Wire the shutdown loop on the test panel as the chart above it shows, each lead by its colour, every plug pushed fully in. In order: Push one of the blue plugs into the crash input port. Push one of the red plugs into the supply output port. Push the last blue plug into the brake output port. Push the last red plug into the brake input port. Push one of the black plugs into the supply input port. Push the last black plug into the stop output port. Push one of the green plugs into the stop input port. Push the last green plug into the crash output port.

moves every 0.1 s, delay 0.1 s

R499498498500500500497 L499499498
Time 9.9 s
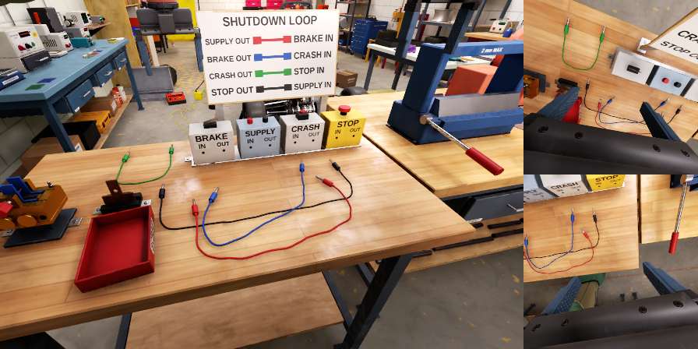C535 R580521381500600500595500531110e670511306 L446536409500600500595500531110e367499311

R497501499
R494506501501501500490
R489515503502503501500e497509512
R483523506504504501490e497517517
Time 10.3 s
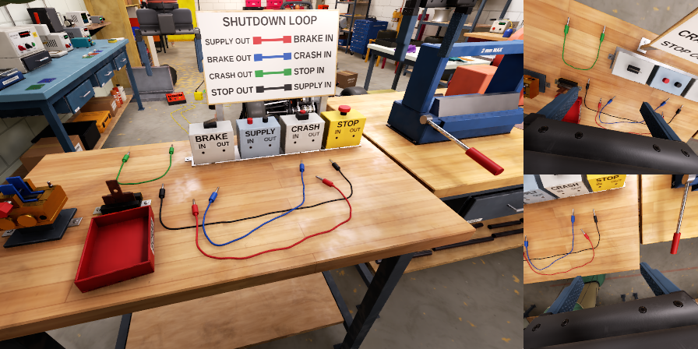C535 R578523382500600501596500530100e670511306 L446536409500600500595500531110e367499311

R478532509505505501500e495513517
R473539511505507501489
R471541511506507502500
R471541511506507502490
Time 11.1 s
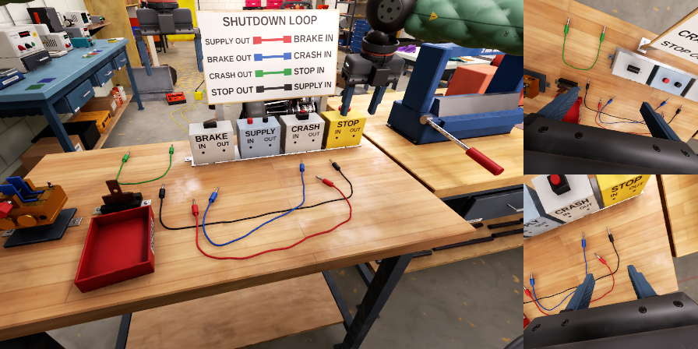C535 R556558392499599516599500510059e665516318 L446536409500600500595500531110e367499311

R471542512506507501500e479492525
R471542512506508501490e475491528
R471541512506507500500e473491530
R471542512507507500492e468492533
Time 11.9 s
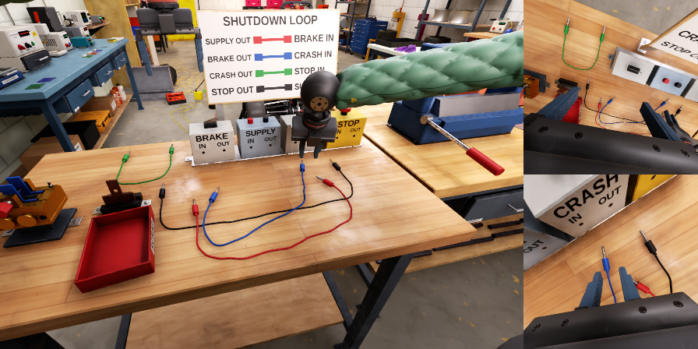C535 R533594403504594533599499490030e646509339 L447536409500600500595500531110e368499311

R496504501e494511511
R499500499500500500497e498511507 L500498498
R499498499500500501497e498507505
Re496504505
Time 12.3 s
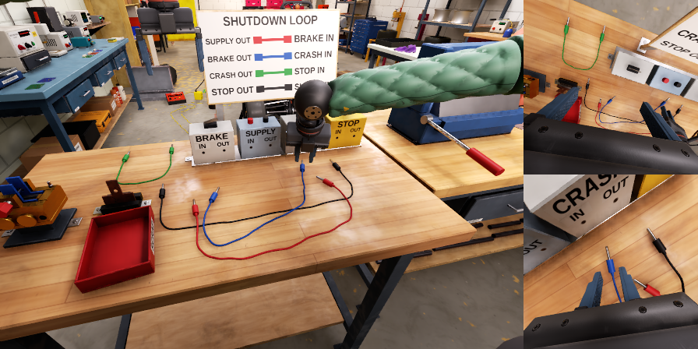C535 R531596404504594534599500488030e643512342 L447535409500600500595500531110e368499311

hold
hold
hold
hold
hold
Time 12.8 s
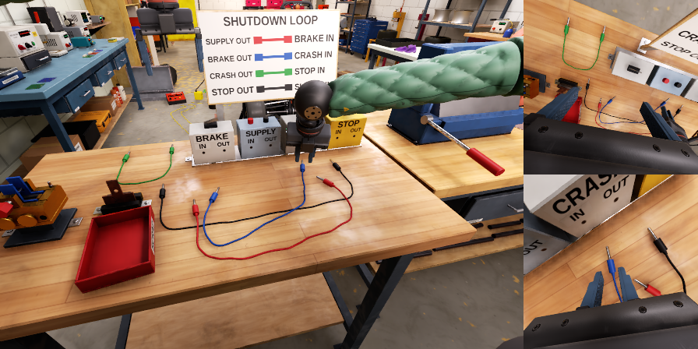C535 R531597404504594534599500488027e644513342 L447536409500600500595500531110e368499311

hold
R499497498
R499497497
R499497497
hold
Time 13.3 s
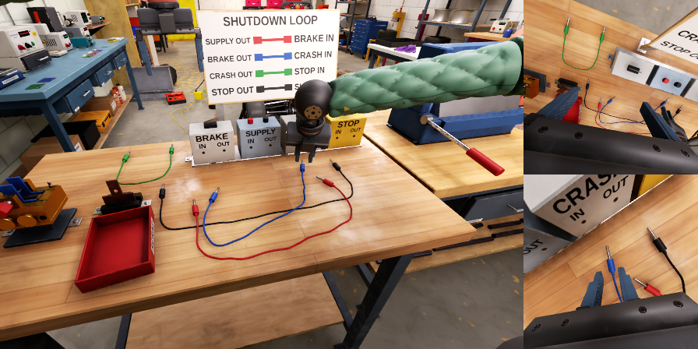C535 R531596404504594534599501488027e644513342 L447536409500600500595500531110e368499311

hold
hold
R500502500e496507506
R500506501e497513508
R500512502500499499500e498520510
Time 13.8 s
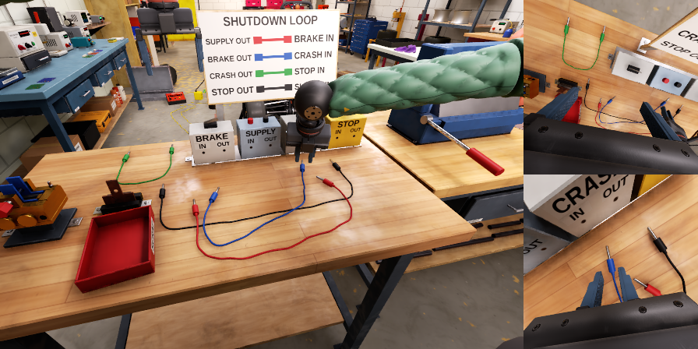C535 R531597404504594534599501488027e644514343 L447536409500600500595500531110e368499311

R501516502e498522510
R501517502e497519509
R500514503e495511508
R499509501
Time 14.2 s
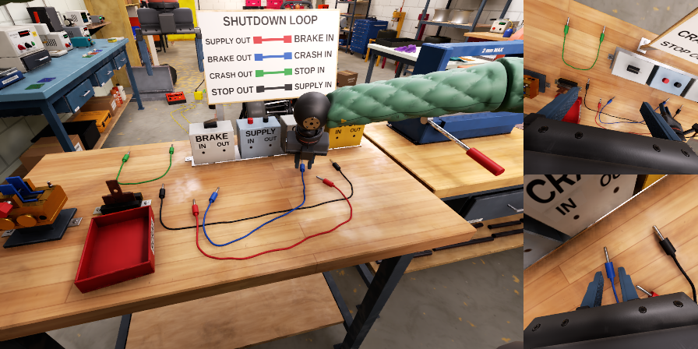C535 R531605406504594534599500489027e644522345 L447536409500600500595500531110e368499311

R499504500
hold
R500499499
R500499499500500500473
hold
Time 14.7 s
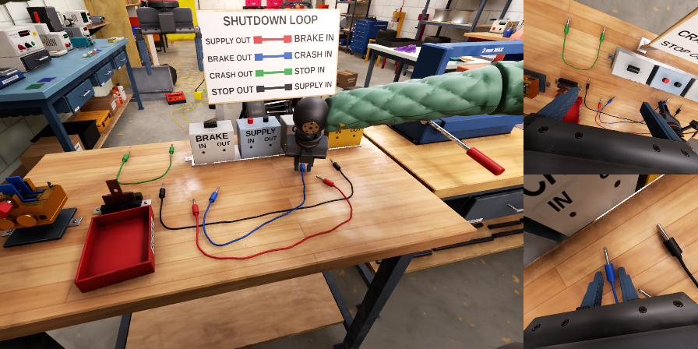C535 R531606406504594534599500489027e644523346 L447535409500600500595500531110e368499311

hold
hold
hold
hold
R499495498
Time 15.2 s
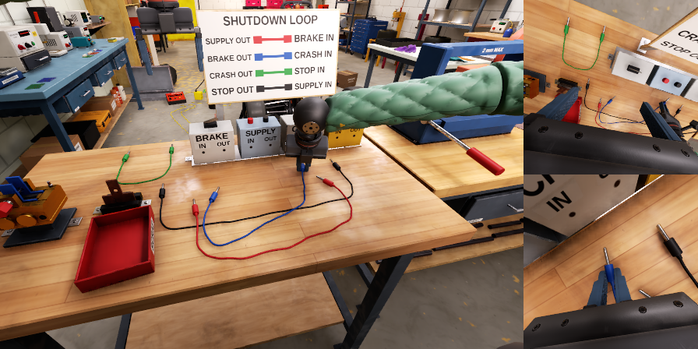C535 R531606406504594534599500489013e644523346 L447535409500600500595500531110e368499311

R499491497500499500500
R499487498500496500500
R499484500500493500500
R499483504501489500500
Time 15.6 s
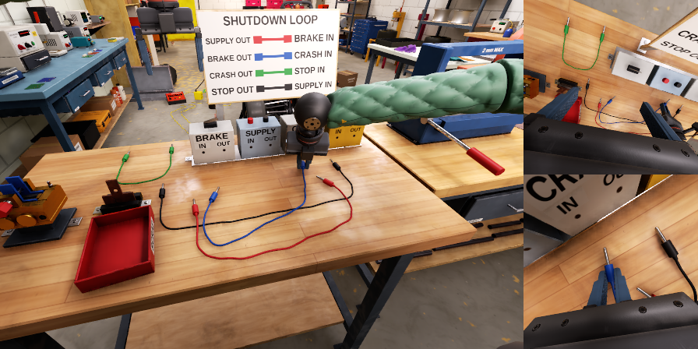C535 R531603406503594534600500493013e645522345 L447535409500600500595500531110e368499311

R500483507501486500500
R500485511500485500500
R499488513500486500500e497499502
R498492514500489500500e493497505
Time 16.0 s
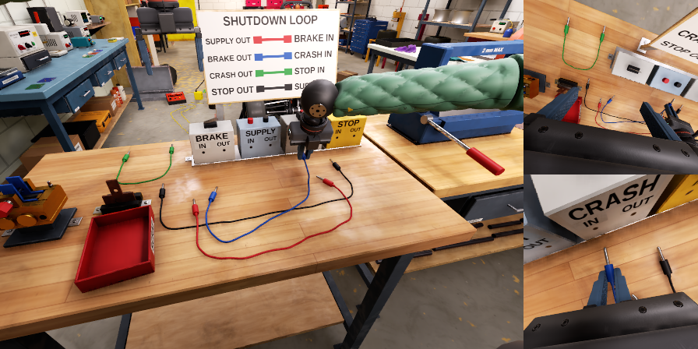C535 R531597411495594534599500515013e648522342 L447535409500600500595500531110e368499311

R497495513500493500500
R498497507500496500500
R499498503
hold
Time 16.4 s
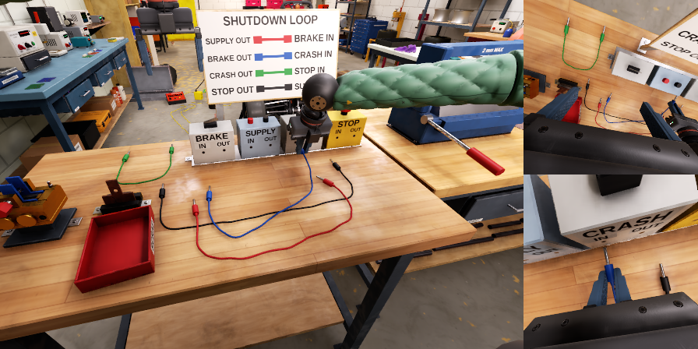C535 R531596415492594533597500522013e647521342 L447536409500600500595500531110e368499311

R499498499
hold
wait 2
R499499500
R499498502
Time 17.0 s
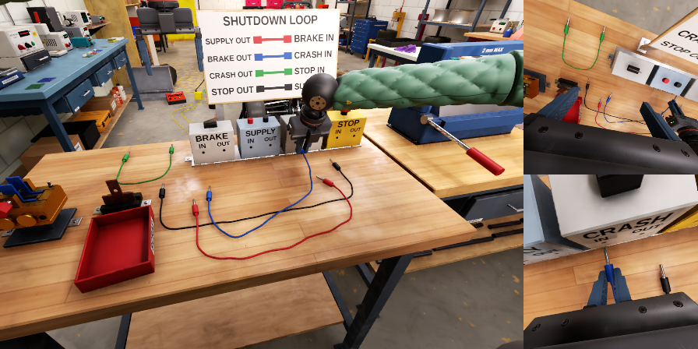C535 R530596415492594533597500522013e647521342 L447535409500600500595500531110e368499311

R498498505
R497498507
R497498510
R497498512501500500500
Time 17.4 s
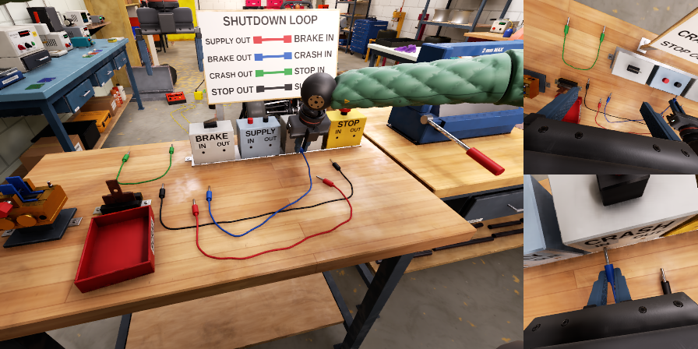C535 R530596418492594533597500522013e646521344 L447535409500600500595500531110e368499311

R496498512502500500500
R496498513503500500500
R496498513503500500500
R496497513503500501500
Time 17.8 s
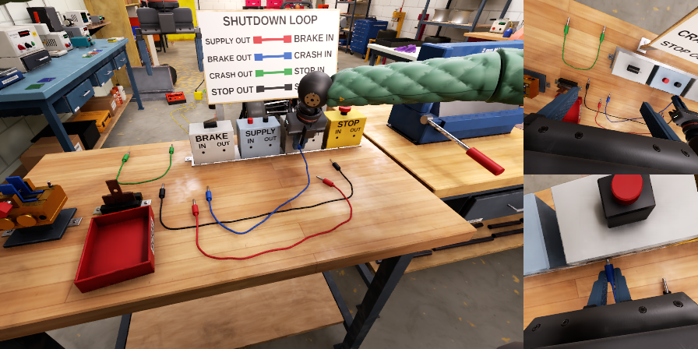C535 R529596423493594535597499522013e643521346 L447535409500600500595500531110e368499311

R496497512e491498507
R497497512
hold
R497498512
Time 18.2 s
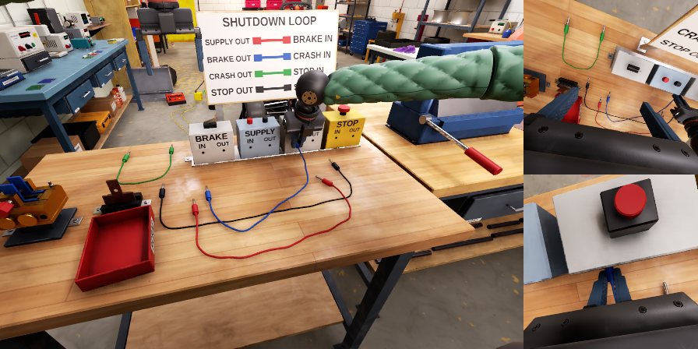C535 R528596426493594533597500522013e641520349 L447535410500600500595500531110e368499312

hold
hold
R498498505503500500500
R500498499501500500515
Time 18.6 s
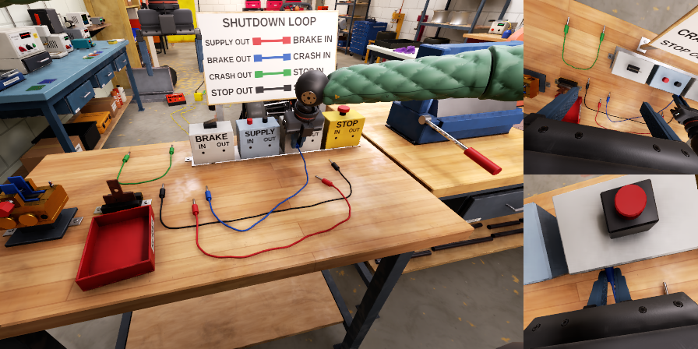C535 R528596426493594533597500522013e640520349 L446535410500600500595500531110e368500313

R499498498500500500500
hold
R500496496
R501495495
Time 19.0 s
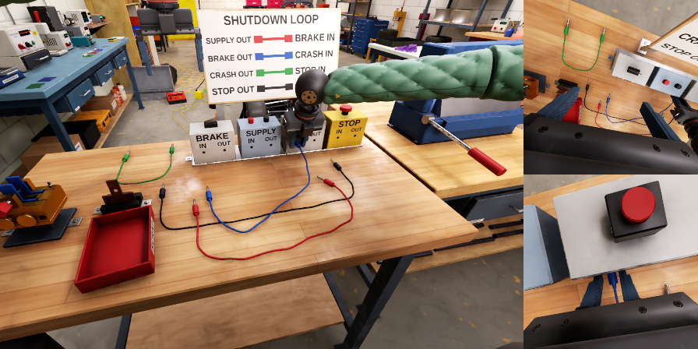C535 R528596425493594532598499522028e641520347 L447536409500600500595500531110e368499310

R501494495501499500500
R501492495500498500500
R503489490500496500500
R506487483500494500500
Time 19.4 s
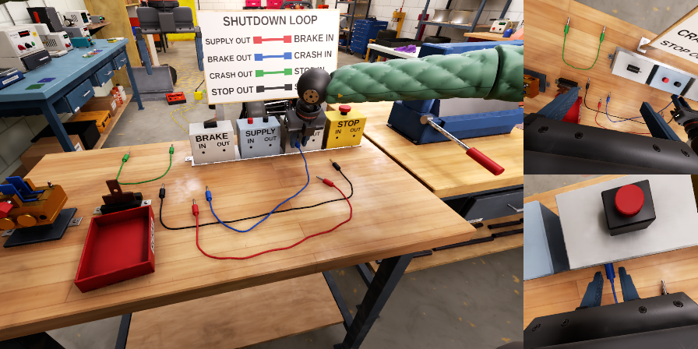C535 R529594424493594533597499524028e642520346 L447535409500600500595500531110e368499311

R512487472500492500500e518504485
R517488463500489500500e525508478
R522491457500488500500e530515473
R525497454500487500500e533522469
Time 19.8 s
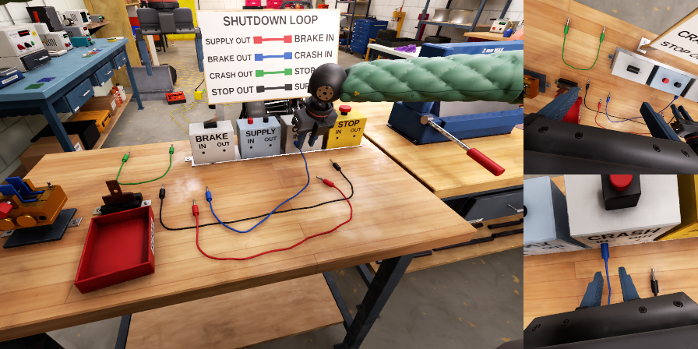C535 R534590413489594532594499535028e652522338 L447536409500600500595500531110e368499311

R524502456500486500500e532525468
R523506457499486500500e529526468
R519510463499488500500e522524473
R516513468500489500500e518524476
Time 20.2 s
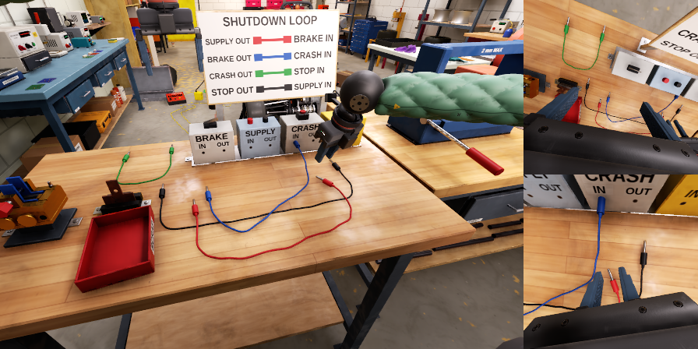C535 R544591395482594530585500553028e667533322 L447536409500600500595500531110e367499311

R510511480500492500500e511514485
R504506491e503504496
R501502497e499500502
R499500498e498500504
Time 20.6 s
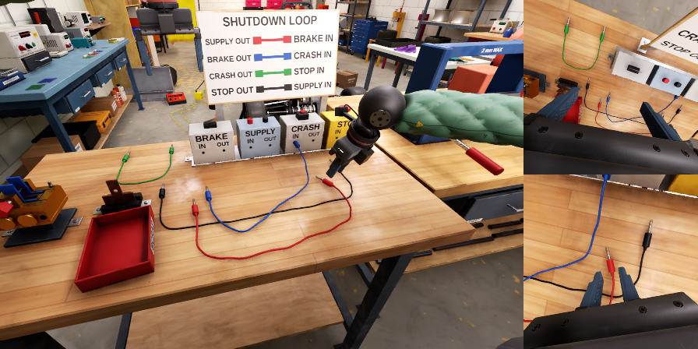C535 R549596386478594527578500563028e673540314 L446535409500600500595500531110e367499312

hold
hold
R500498499500499500500
hold
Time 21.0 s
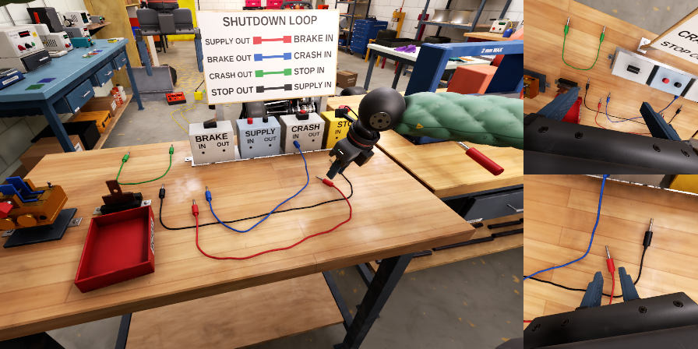C535 R549596386479594527578500562028e673541313 L447536409500600500595500531110e367499311

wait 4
R499498499
hold
hold
R498502499
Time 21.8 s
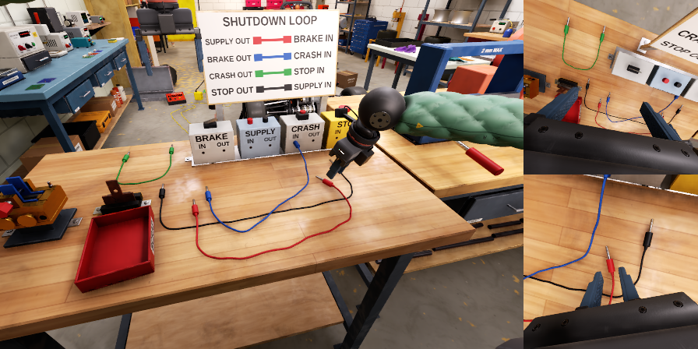C535 R549596386478594527578500563028e673541314 L447536409500600500595500531110e367499311

R498506500
R497511501
R497515502
R497517502
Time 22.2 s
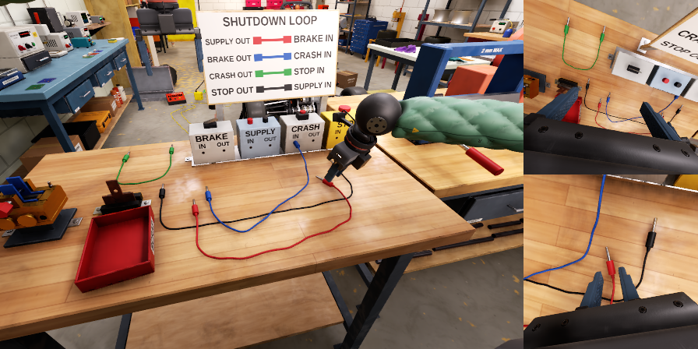C535 R548600387478594527577500563028e673541315 L447536409500600500595500531110e367499311

R497514502
R498509501
R499504500e495502507
R499501499e496503506
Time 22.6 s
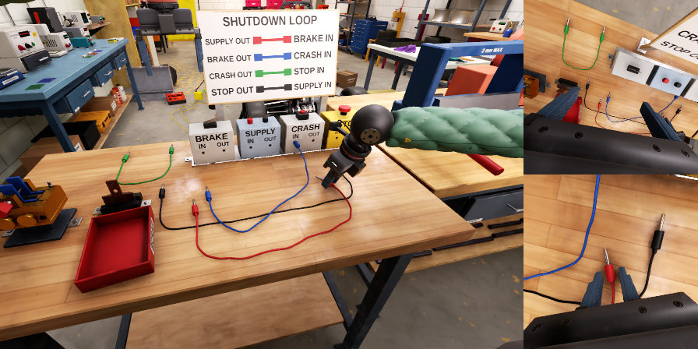C535 R547606388478594527578500563028e671542317 L447536409500600500595500531110e367499311

Re497502505
hold
R500498498500500500472
hold
R499498499
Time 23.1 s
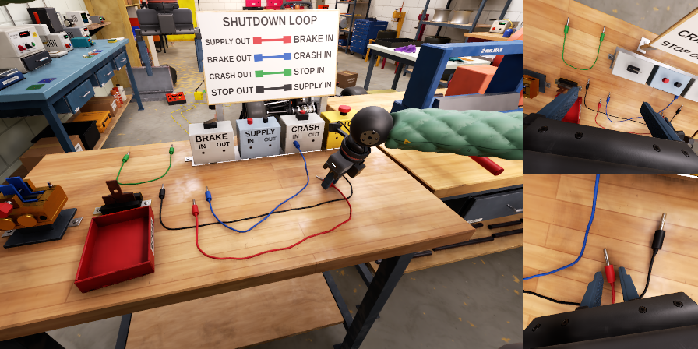C535 R547607388478594527578500563028e672543317 L447536409500600500595500531110e367499311

hold
hold
hold
hold
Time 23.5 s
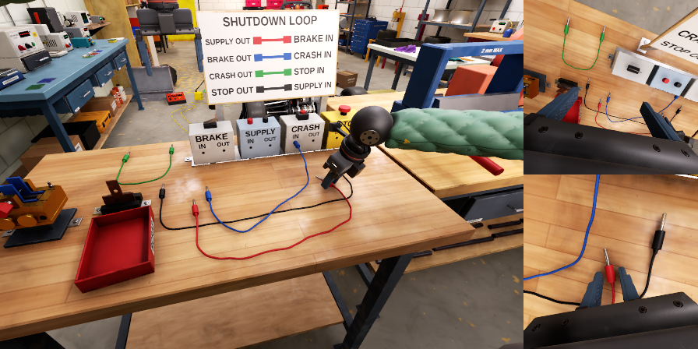C535 R547607388478594527578500563028e672543317 L447536409500600500595500531110e367499311

hold
hold
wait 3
R500496498
R500492498500501500500
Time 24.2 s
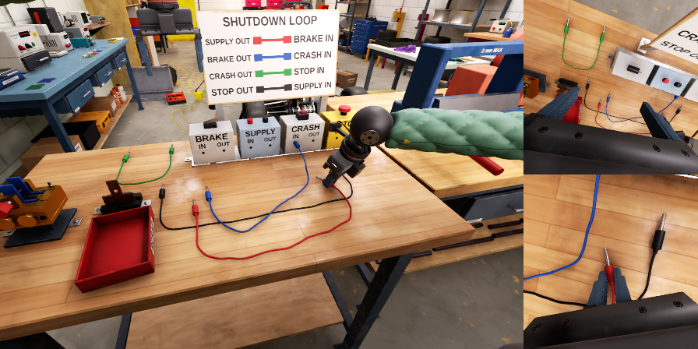C535 R547606388478594527578500563013e672543317 L447536409500600500595500531110e367499311

R499484498500503500500
R497478499500505500500
R491472502501507500500
R485470506501509499500
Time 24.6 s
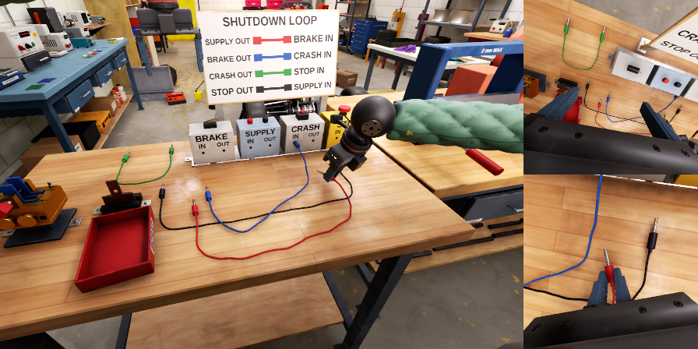C535 R547600388480594528581500559013e671542317 L447536409500600500595500531110e367499311

R475472511500510500500e475473531
R468480515500511500500
R461487519501512500500
R457495521501511500500
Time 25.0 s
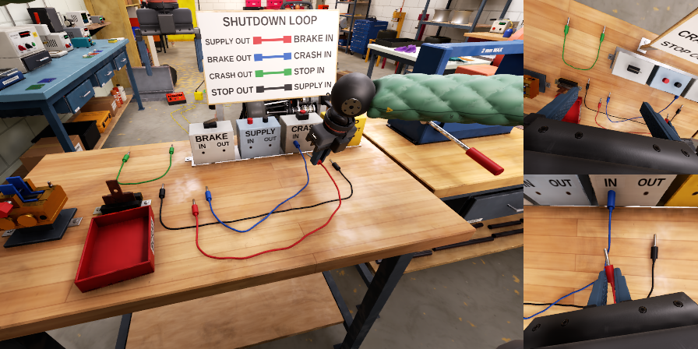C535 R536590394485594531589500545013e663532328 L446536409500600500595500531110e367499311

R456500522501511501500
R459503521501511501500e454481539
R464506520502510501500
R470508518502508500500
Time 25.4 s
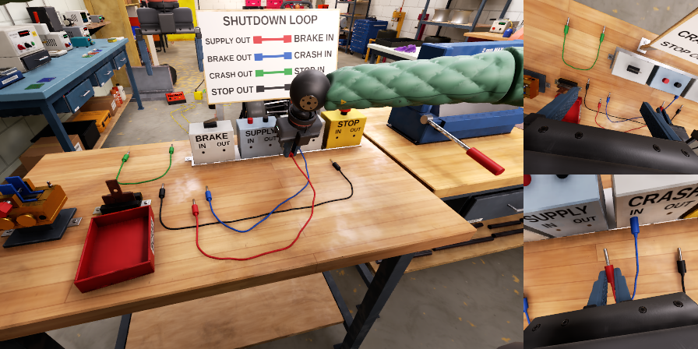C535 R518591403490593534595500530013e645521345 L447535409500600500595500531110e368499311

R479510515501506500500
R487509511500503500500
R494505507
hold
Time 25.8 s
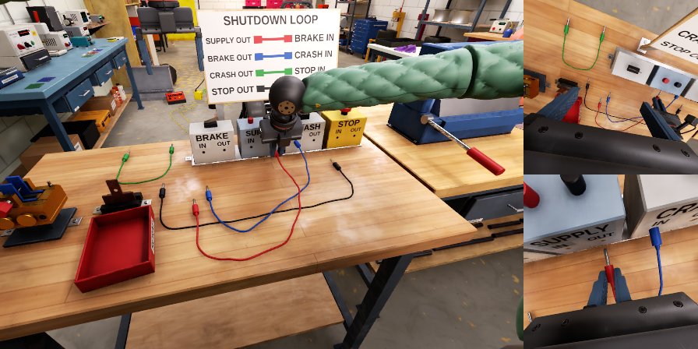C535 R510596410492593535597499523013e633519353 L447535409500600500595500531110e368499311

R499498500501501500500
hold
R499498499500500500500
hold
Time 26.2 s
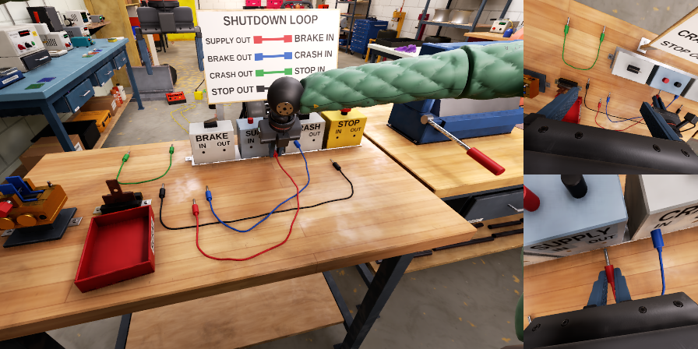C535 R509596411493593536598499522013e632520354 L447535409500600500595500531110e368499311

hold
hold
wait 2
R499498500
R499498502
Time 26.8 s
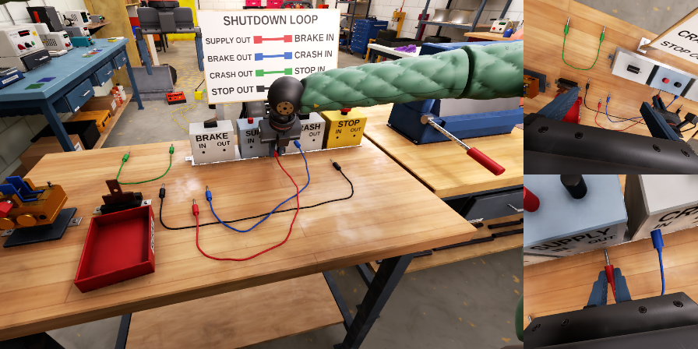C535 R510596411492593536598500522013e632520354 L447535409500600500595500531110e368499311

R498499505
R497499507
R497498510e490499507
R497498512
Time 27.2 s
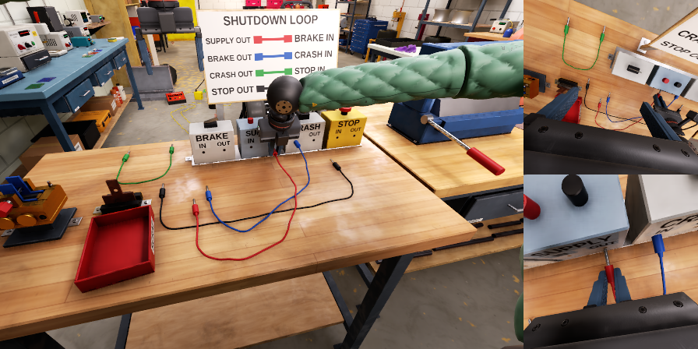C535 R509596413492593536598500522013e631520355 L447535409500600500595500531110e368499311

R496498513502500501500
R496498513503500501500
R496498513503500501500
R496498512
